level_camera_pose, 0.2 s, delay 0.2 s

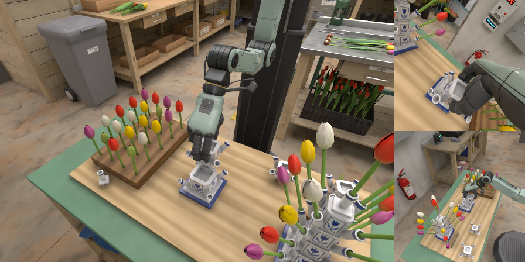R 25 468 458, -2 100 1, -43 0 -90, 55, tips 20 18 149, 31 91 150, 8 92 150, -13 52 68. Camera 1431, -1 66 76, 100 2 0
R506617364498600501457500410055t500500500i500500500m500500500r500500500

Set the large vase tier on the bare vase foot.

R502619355500600500448500415040t501519498i499491499m500490498
